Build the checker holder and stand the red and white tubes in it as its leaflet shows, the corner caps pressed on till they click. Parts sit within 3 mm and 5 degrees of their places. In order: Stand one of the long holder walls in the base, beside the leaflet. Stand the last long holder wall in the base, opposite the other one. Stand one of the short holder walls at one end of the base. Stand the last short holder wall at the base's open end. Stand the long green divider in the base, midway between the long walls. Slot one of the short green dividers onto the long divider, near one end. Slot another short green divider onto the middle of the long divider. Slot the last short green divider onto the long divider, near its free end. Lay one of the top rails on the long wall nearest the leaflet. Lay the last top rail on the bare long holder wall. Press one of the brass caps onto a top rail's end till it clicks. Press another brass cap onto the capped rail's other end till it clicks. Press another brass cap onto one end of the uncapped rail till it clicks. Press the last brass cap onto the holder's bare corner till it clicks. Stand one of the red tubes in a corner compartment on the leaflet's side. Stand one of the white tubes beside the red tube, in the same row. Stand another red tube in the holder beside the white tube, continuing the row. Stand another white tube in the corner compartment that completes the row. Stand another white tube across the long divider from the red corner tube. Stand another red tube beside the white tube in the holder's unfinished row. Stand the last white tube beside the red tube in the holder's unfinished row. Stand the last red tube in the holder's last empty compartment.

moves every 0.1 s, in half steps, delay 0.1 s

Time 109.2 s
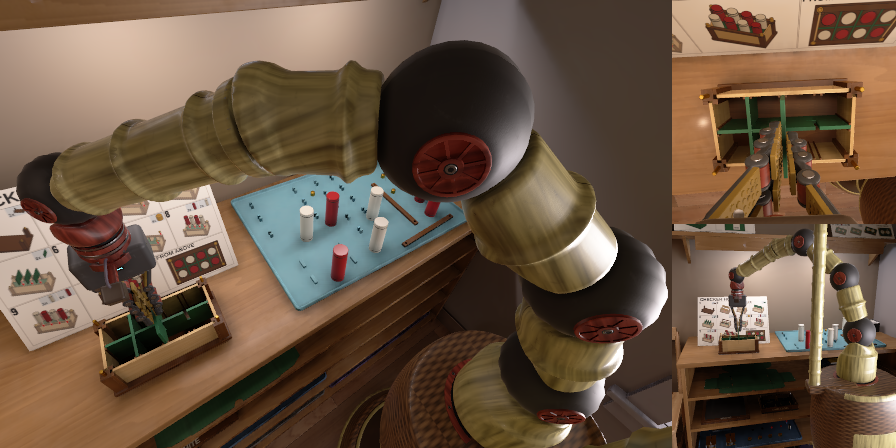C545 R426635321500600500585500553004e523528303

R503508499
R503508499
R503506499
R503508499
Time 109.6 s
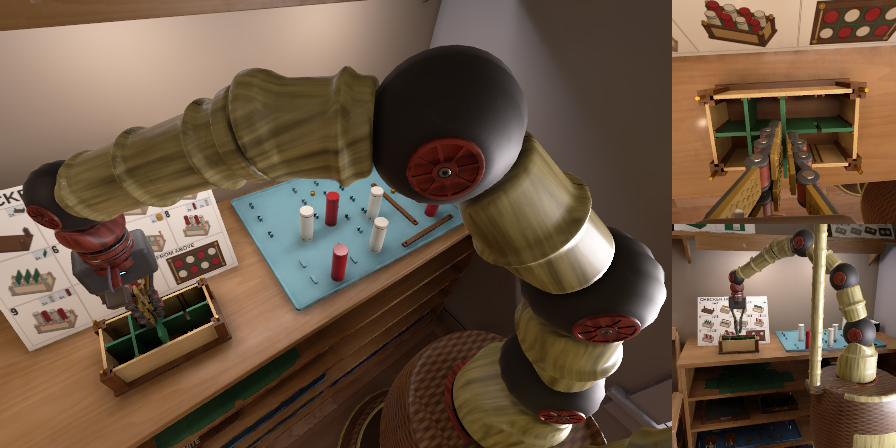C545 R426637321500600500585500553004e523528303

R503508499
R503508499
R503506499
R503508499
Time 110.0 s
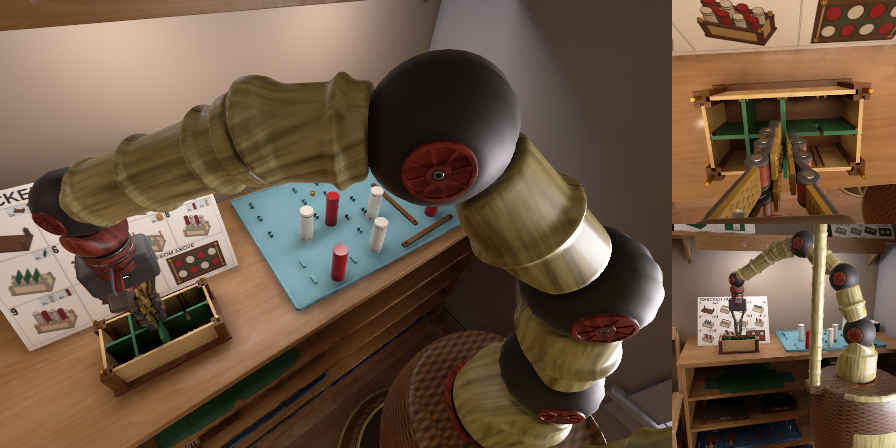C545 R426640321500600500585500553004e522529304

R503508499
R503508499
R503508499500500500510
R503504499500500500507
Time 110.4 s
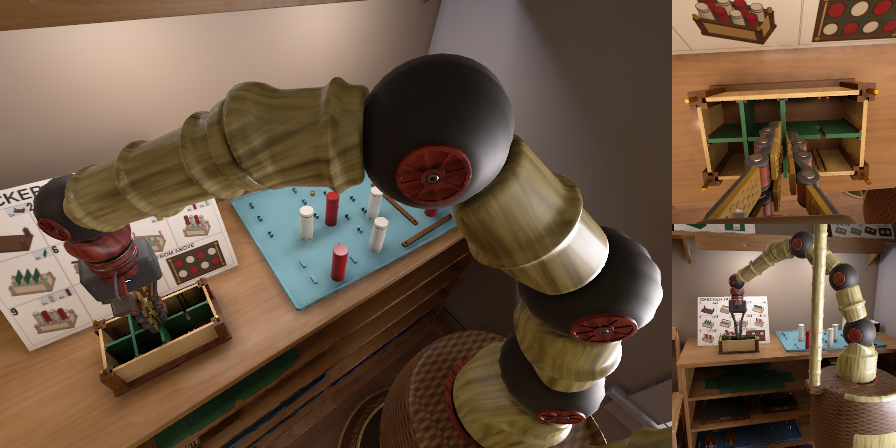C545 R426642321500600500585500553004e521530304

hold
hold
hold
hold
hold
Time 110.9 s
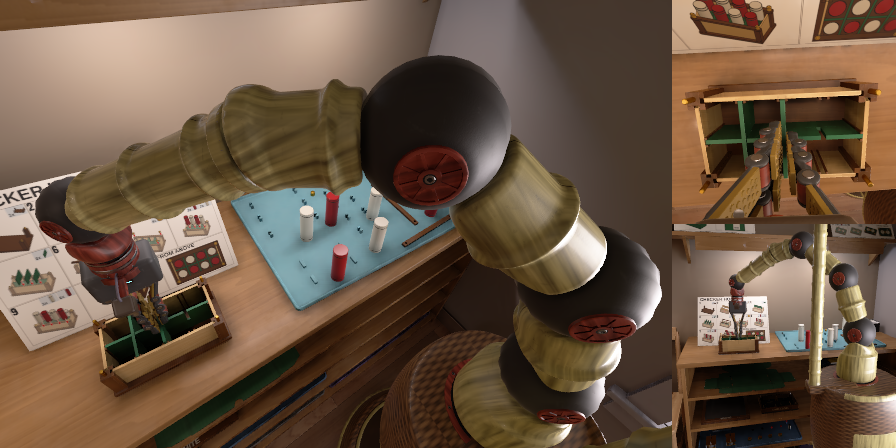C545 R426643321500600500585500553008e521530304

hold
hold
hold
hold
R505480503500500500511
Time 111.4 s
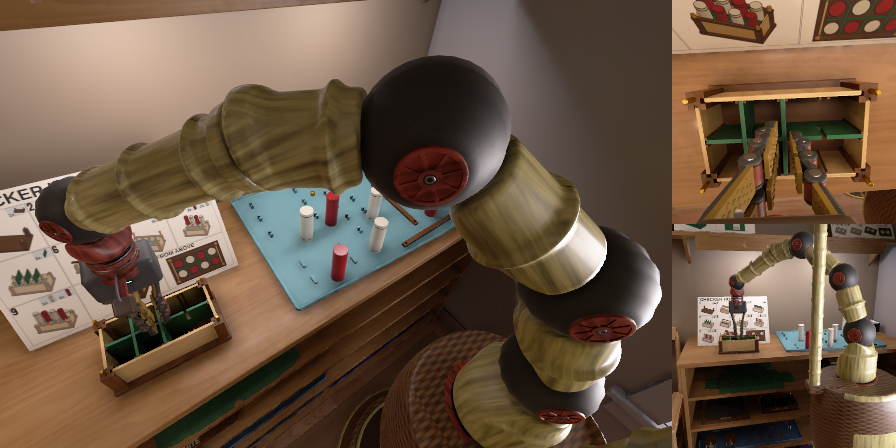C545 R426643321500600500585500553013e521530304

R512464507
R530454525
R551456544500498500500
R571464565500496500500
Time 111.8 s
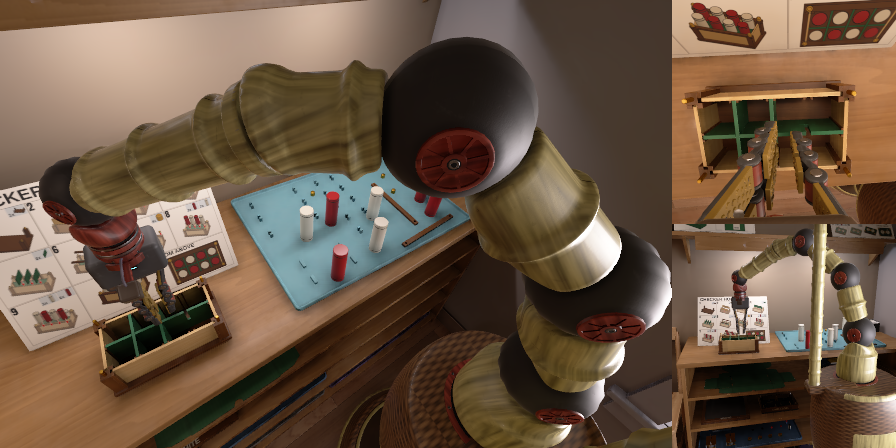C545 R431635327500600500585500553020e528525305

R586476579500496500500
R593486583500494500500
R594490584501492498500
R592492585501492498500
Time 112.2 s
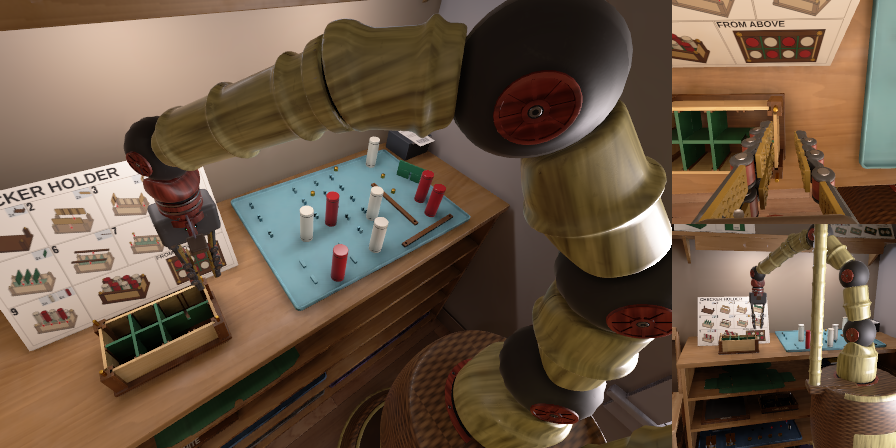C545 R450631345499600499582501557024e541519310

R592492585501492498500
R593492586502490497500
R595492587502490497500
R593492586501492498500
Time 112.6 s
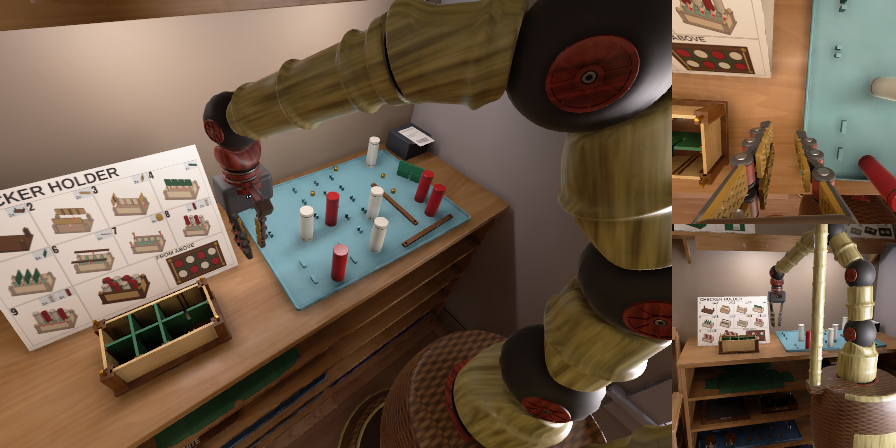C545 R470630364499600499578501563024e551516314

R593492586503492499500
R593492586504490498500
R593492586502490497500
R593492586501492498500
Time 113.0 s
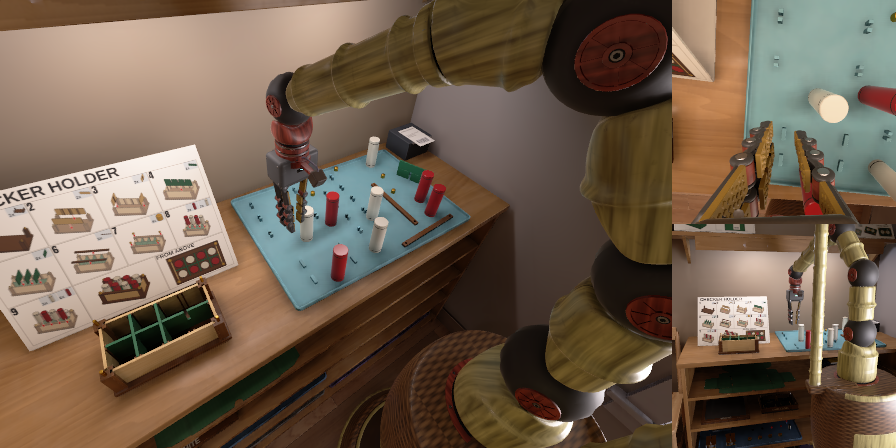C545 R489629383499600499573501568024e559515318

R593492586501492498500
R595492587502492497500
R593492586502492497500
R592492587503490499500
